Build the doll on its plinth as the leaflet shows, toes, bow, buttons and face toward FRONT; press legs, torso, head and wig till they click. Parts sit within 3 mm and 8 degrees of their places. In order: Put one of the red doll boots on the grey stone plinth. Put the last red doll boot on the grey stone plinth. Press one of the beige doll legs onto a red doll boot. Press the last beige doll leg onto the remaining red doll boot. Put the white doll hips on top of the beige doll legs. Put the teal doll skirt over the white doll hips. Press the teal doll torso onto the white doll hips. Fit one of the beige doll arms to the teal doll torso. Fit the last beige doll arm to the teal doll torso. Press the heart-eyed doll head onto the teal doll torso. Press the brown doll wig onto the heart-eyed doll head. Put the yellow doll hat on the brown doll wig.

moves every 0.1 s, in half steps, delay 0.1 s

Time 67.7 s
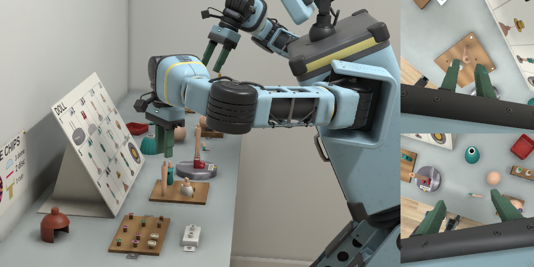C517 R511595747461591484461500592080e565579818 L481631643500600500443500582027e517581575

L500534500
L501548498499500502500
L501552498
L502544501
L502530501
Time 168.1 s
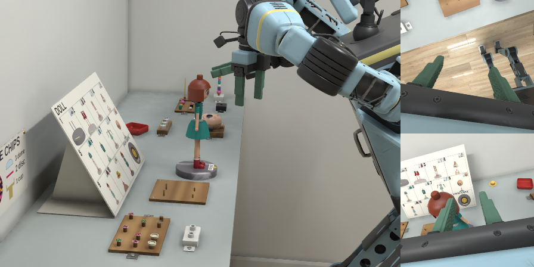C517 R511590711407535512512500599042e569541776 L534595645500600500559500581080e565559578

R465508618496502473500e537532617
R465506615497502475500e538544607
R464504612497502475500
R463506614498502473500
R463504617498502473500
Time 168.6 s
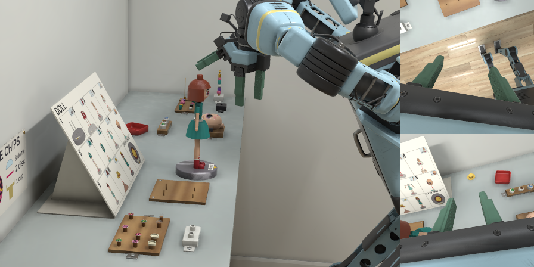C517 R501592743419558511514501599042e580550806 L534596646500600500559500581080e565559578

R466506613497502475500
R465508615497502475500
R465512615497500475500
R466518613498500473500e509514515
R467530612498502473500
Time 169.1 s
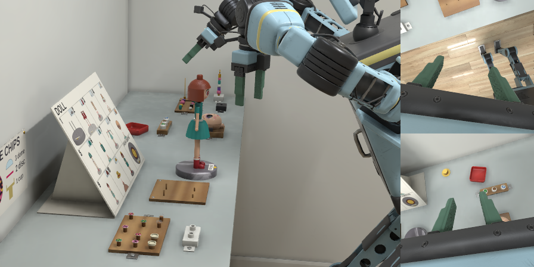C517 R492594776436576509515501599042e588557819 L534595646500600500559500581080e565559578

R469540606499502476500
R473552591498502480500
R479554575500502484500
R484554556500500487500
R488552541500500490500
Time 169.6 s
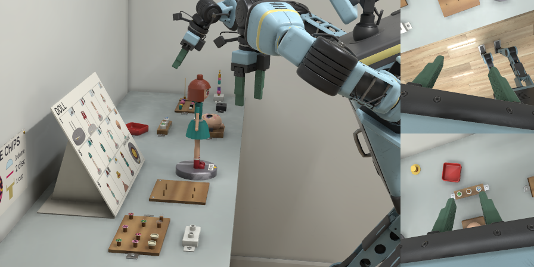C517 R485606803454588507517501599042e585564819 L534595646500600500559500581080e565559578

R489554532501502493500
R492558529499502494500
R494562523499500494500
R495562519
R496562515500500497500
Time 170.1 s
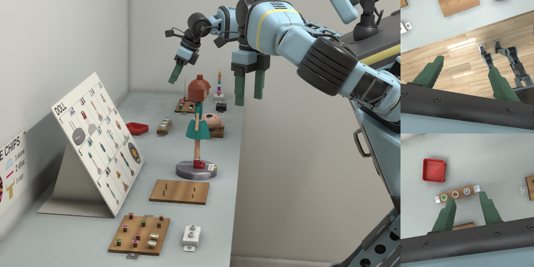C517 R482621812461592506517500599042e581571818 L534595646500600500559500581080e565559578

R497562513500500497500e490522497
R498564509500500497500e491520495
R499562504
R500556500
R500540500
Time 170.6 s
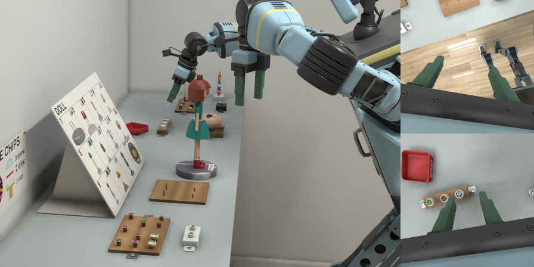C517 R482639815463593506517500599042e578578818 L534595646500600500559500581080e565559578

R500520500
hold
hold
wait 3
R498498499
hold
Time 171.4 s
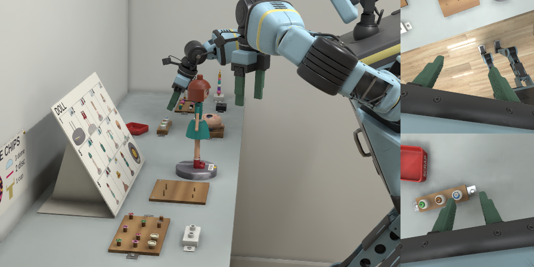C517 R481645815463593506517500599042e578581818 L534595646500600500559500581080e565559578

hold
hold
B501501500
B503504500
B505509500
B507513500
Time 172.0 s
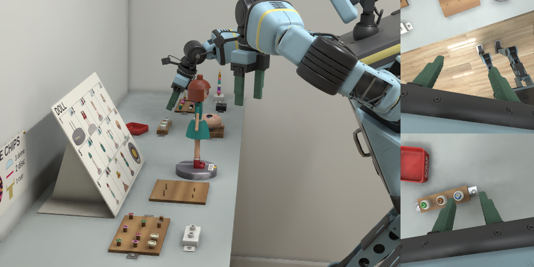C517 R481644814463593506517500599042e577581817 L533595645500600500559500581080e564559577

B510517500
B513521500
B515524500
B516527500
B518530500
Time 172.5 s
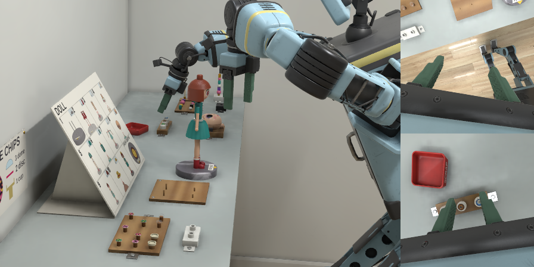C517 R473644804463593506517500599042e570581808 L525595635500600500559500581080e557559568

B519532499
B521534499
B522536500
B522537500
B522537500
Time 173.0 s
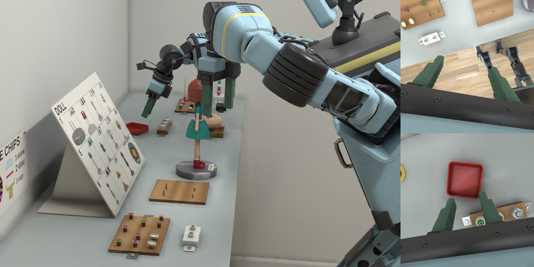C517 R459644786463593506517500599042e557581791 L512595617500600500559500581080e544559551

B522537500
B522536500
B522535499
B521534499
B519532500
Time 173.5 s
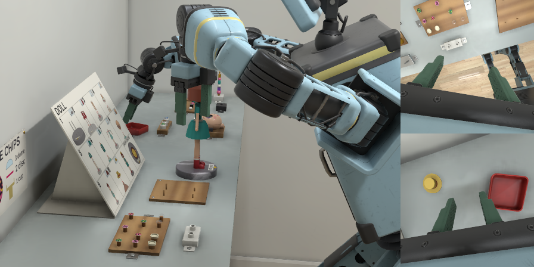C517 R445644768463593507517500598042e543581772 L497595599500600500559500581080e529559532

B517529500
B516526500
B514523500
B512520500
B510516500
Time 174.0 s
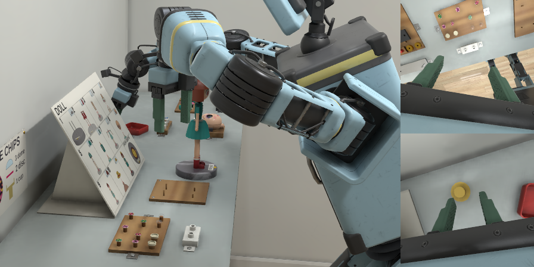C517 R434644754463593507517500598042e532581757 L486595585500600500559500581080e518559518

B507512500
B504508500
hold
hold
hold
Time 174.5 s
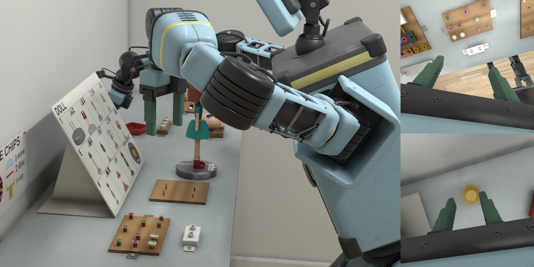C517 R431644749463593507517500598042e528581752 L483595580500600500559500581080e514559512

hold
hold
R502514501
R505528504
R502534504
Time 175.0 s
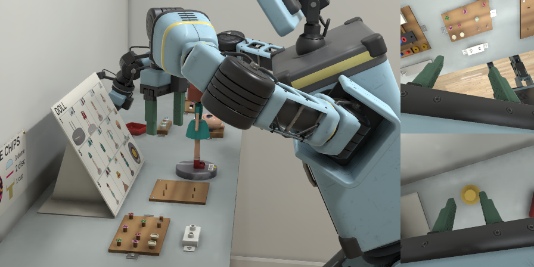C517 R432646750463593507517500599042e528581752 L483595581500600500559500581080e514559513

R498530503
R497516500
R500504500
hold
hold
hold
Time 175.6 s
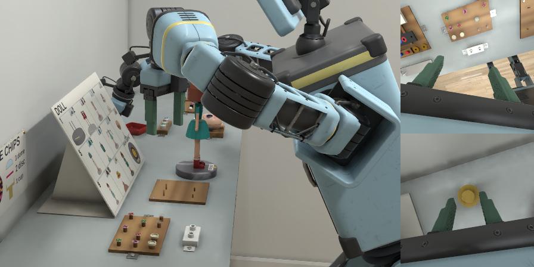C517 R432651751463593507517500599042e528584752 L483595581500600500559500581080e514559513

R500502500
R502502501
hold
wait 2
R494508501
R492518501
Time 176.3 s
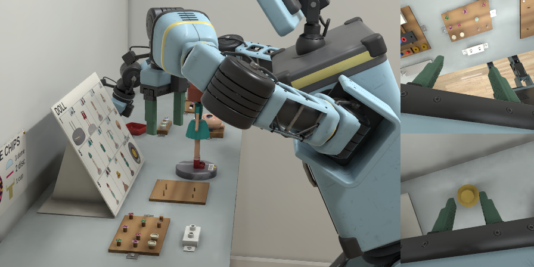C517 R432652751463593507517500598042e528584752 L483595581500600500559500581080e514559513

R492524501
R490524503
R490522503
R493516502
R497510500
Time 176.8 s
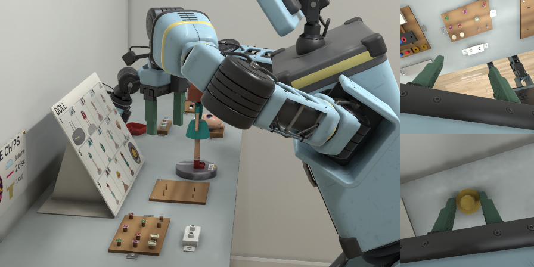C517 R429657751463593506517500599042e525588749 L483595581500600500559500581080e514559513

hold
hold
R500498500500500500460
R499498502500500500460
R499500502500500500460
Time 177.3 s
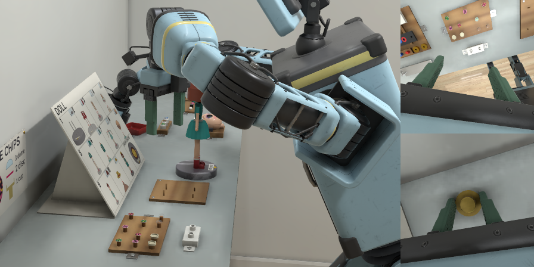C517 R429658751463593507517500599040e524589749 L483595581500600500559500581080e514559513

hold
hold
hold
R501484498
R502466497
R512442492500496500500
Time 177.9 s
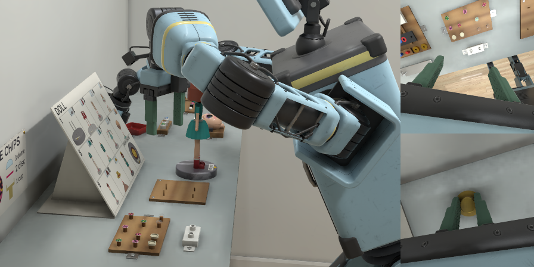C517 R429657751463593507517500599025e525588749 L483595581500600500559500581080e514559513

R526426480501492498500
R547418463500490500500
R567422448498486499500e556450542
R573424443498482499500e557454538
R575424442498482499500
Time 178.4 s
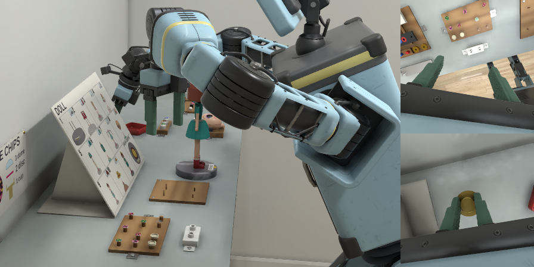C517 R441636742462593503508500600025e538574759 L483595581500600500559500581080e514558513

R575424442500482500500
R576428440501482498500
R573424441498484499500
R575424442498484499500
R573424443501482498500e532474508
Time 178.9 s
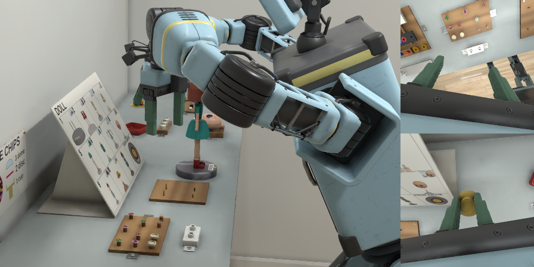C517 R459617727462593497493500600025e548569764 L483595581500600500559500581080e514558513

R575424442500482497500e529468502
R575424442498482499500e522480502
R573422441500482500500e512490502
R575424442500484497500e501492498
R572426442500484497500e492490494
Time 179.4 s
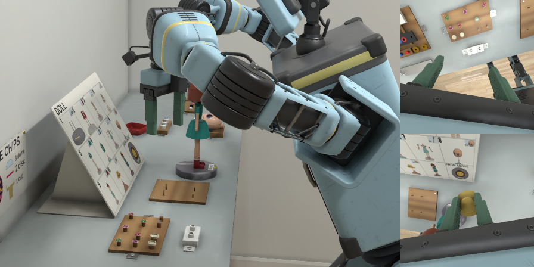C517 R479596711463592492476499597025e556563766 L483595581500600500559500581080e514559513

R572426442498482499500e492484491
R569434445498484499500
R560462453500486500500
R546496462501488498500e490502497
R525518479
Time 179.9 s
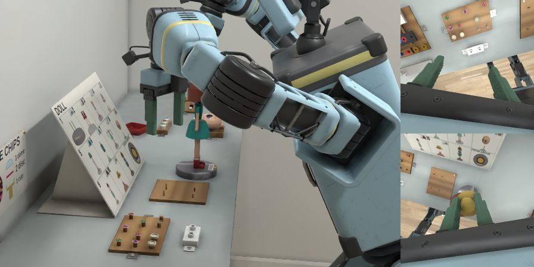C517 R498579696465593486462499593025e555559764 L483595581500600500559500581080e514558513

R508530493498498499500
R501520498
hold
hold
hold
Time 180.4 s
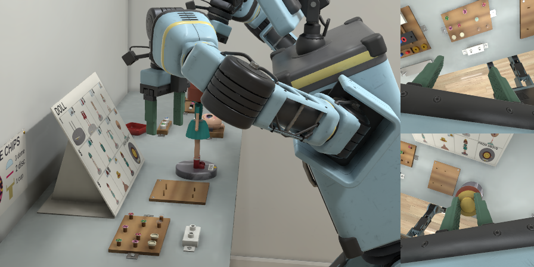C517 R502583693466593485459500591025e554562764 L483595581500600500559500581080e514559513

R498508496498498499500
R498516496
R498518496498498499500
R500516497
R501514498
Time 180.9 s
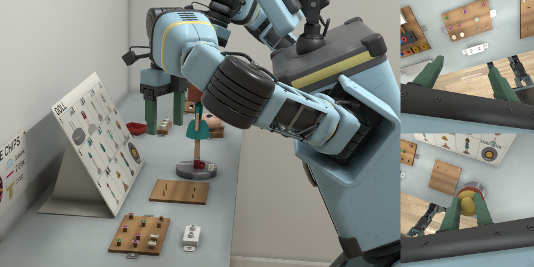C517 R501586692467593484458501591025e554563765 L483595581500600500559500581080e514559513

R500512500
R500508500
hold
hold
hold
R500506500
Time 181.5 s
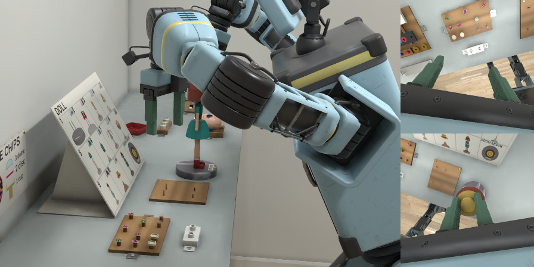C517 R501588692467593484458501591025e554564765 L483595581500600500559500581080e514559513

R500512500
R500510500
R500504500500500500512
R500500500
hold
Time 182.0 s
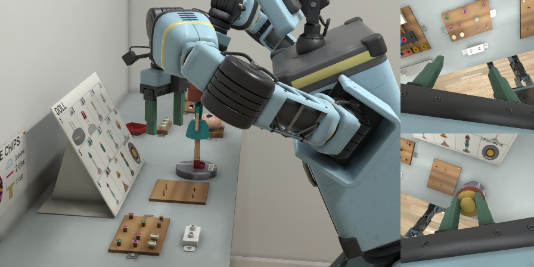C517 R501590692467593484458501591037e554565765 L483595581500600500559500581080e514559513

hold
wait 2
R503488502
R509474505500500500540
R511458509500500500540
R513448516502500501537
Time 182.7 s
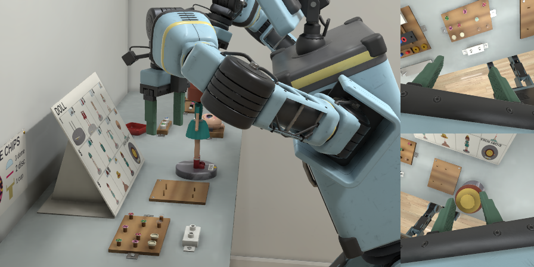C517 R503586693467593484458501591051e554564765 L483595581500600500559500581080e514559513

R523456539500502503500e537498514
R534472560499502504500e562518529
R538480568498502506500e566530530
R537484563499504504500e561526523
R527488547500502503500e544520515
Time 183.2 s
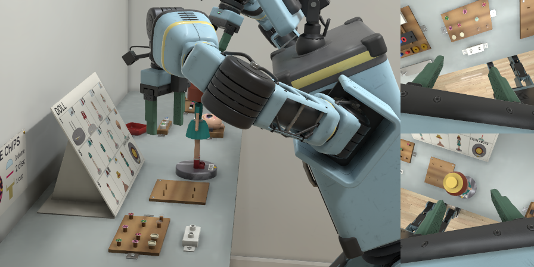C517 R511577706463591483459501591080e566566770 L483595581500600500559500581080e514559513

R516492528500500503500e524518509
R507496513
hold
hold
hold
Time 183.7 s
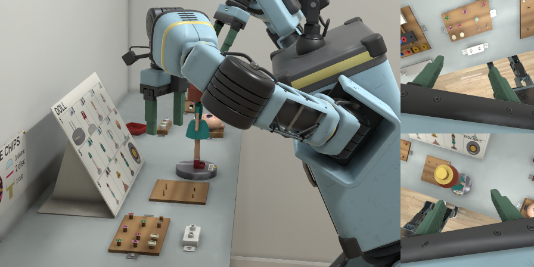C517 R514575711461591483460500592080e572570772 L483595581500600500559500581080e514559513

hold
hold
hold
hold
hold
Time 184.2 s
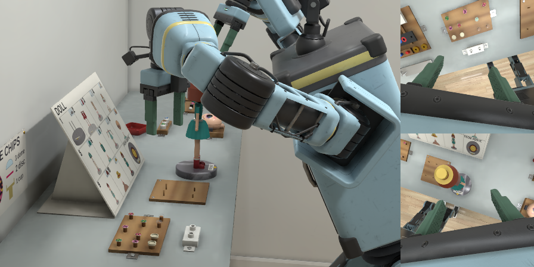C517 R514575711461591483460500592080e572570772 L483595581500600500559500581080e514559513

hold
hold
hold
hold
hold
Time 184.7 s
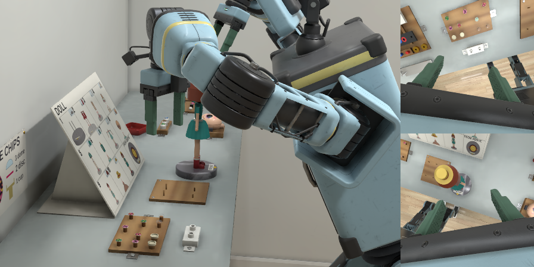C517 R514575711461591483460500592080e572570772 L483595581500600500559500581080e514559513

done
